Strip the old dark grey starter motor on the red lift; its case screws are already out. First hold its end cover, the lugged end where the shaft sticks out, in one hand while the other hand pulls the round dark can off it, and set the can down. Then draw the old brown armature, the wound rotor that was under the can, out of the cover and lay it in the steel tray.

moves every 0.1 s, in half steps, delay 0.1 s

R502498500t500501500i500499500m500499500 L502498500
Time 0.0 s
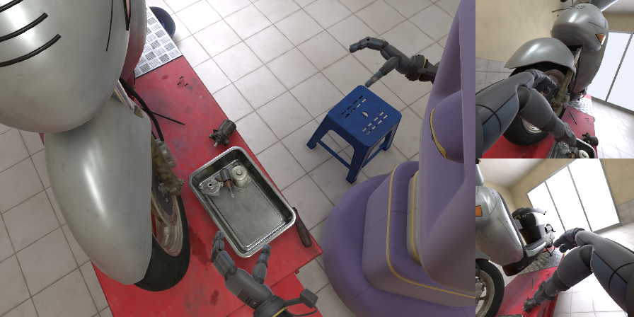C564 R574676398407528478469469590083t517489604i526592607m507592607e685635387 L496669282497541591593535487082t517511604i526408607m507408607e572637196

R488500502500498498500t500505502i500497501m500498501 L504496506506502492500
R466504504502492494500t500516504i500488502m500494501 L506494514516504482500
R452508507504490492500t500501500i500498500m500498500 L508492518522504476500
R448508507504490492500 L510492520526506472500
R450506507504490492500m500503499 L512492520526506472500
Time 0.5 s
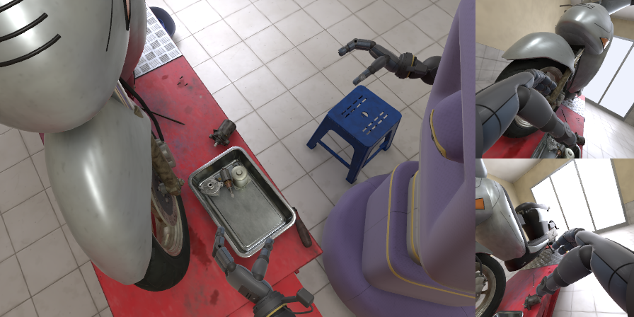C564 R565678399410534473462469587077t517495606i526588607m507588607e680641387 L497667286506527596597521488082t517511604i526408607m507408607e570637197

R450506507504490492500 L512494520524506474500
R450508507504490492500 L510494522524506474500
R450508507504488492500 L510492522524506472500
R448508507504488492500t500499500 L512492520524506472500
R448508507504490490500 L512494520524506472500
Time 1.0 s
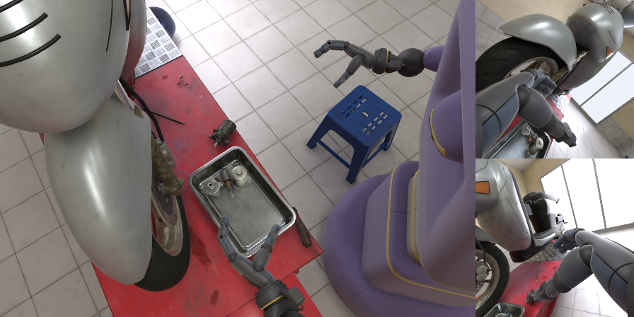C564 R551680400416541465451469581082t517492605i526589607m507589607e669649387 L500665292516502599599498485082t517511604i526408607m507408607e567639200

R450508507504490490500 L510494522524506474500
R450508507504490492500 L512494522524506474500
R450508507504490492500 L512494522524506472500
R450506507504490492500 L512492522524504472500
R450506507504490492500 L512492522524504474500
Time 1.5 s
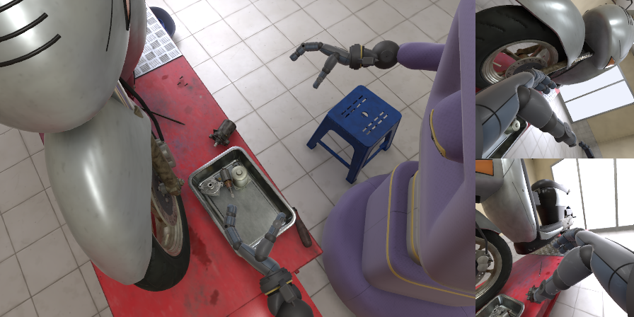C564 R536683402424550459440470575082t517491605i526589607m507589607e655657386 L503664297517475595594476476082t517511604i526408607m507408607e565641204

R450508507504490492500 L514494520524506474500
R448508507504490492500 L514492522524506472500
R448508507504490492500 L512494522524506472500
R448506507504490492500e438512511 L512492522526506474500
R450506505504490490500e438508513 L514492522524506474500
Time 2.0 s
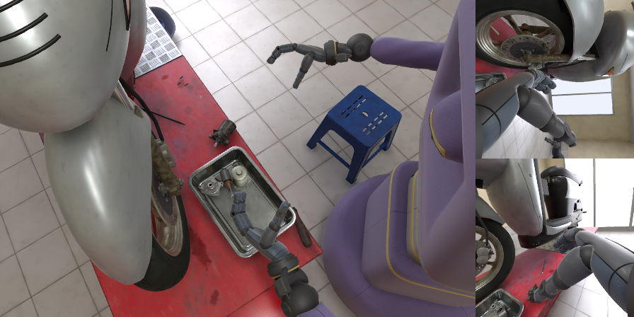C564 R520686403433558453430473567082t517491605i526589607m507589607e640661390 L506662304512447584583458463082t517511604i526408607m507408607e565645208

R448506505504490490500e438504521 L514492522524506472500
R448506507504490492500e438498527 L514492524524506472500
R448508505504490492500e438496527 L514494524524504472500
R448506505504488492500e436492527 L514492522524504474500
R448508505504488492500e436490527 L514492522524506474500
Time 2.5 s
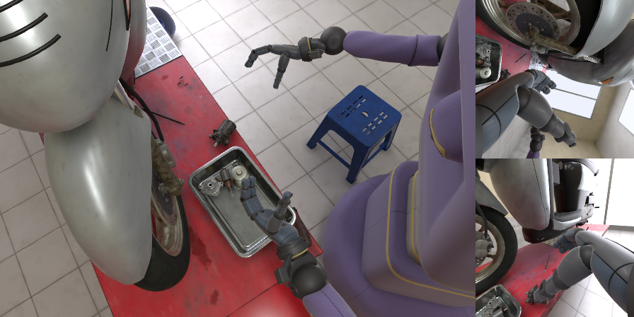C564 R508689405442564450423477559082t517491605i526589607m507589607e623660396 L509660309500430571570449450082t517511604i526408607m507408607e567649214

R448506505504490492500 L514490522524506472500e492508520
R448506505504490492500 L516492524526506472500e486504518
R448506505504490492500 L514490522524506474500
R448508505504490492500 L514492522524506474500e496508522
R448506505504490492500 L514490524524506472500e494508522
